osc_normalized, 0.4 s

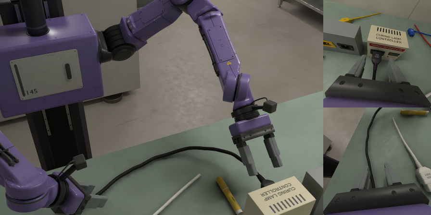R 553 35 52, -27 64 -72, 92 39 0, 42. L 664 440 107, 77 2 -63, 3 -100 0, 62. Camera 1137 -20 777, -73 29 -62, 37 93 0

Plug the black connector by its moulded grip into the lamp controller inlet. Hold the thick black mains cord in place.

[0.058, -0.133, 0.349, 0.000, 0.000, 0.000, 0.10, -0.194, -0.004, 0.290, 0.000, 0.000, 0.000, -0.32]
